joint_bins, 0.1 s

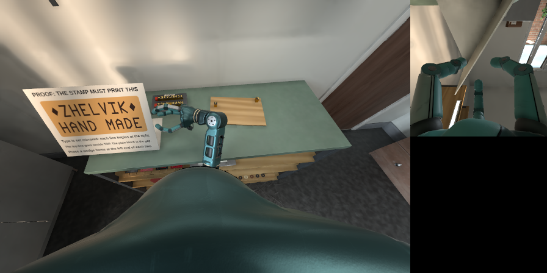R joints 15 14 120 60 -87 -108, 469 146 152, 3 100 0, -86 3 50, 52, tips 0 -35 153, 30 17 153, -29 17 153. Torso joints 501. Base. Camera 97 -7 599, 50 -5 -86, -11 -99 0

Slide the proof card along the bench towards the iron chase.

123 127 129 124 131 130 91 128 128 128 128 128 128 128 128 128 128 128 128 128
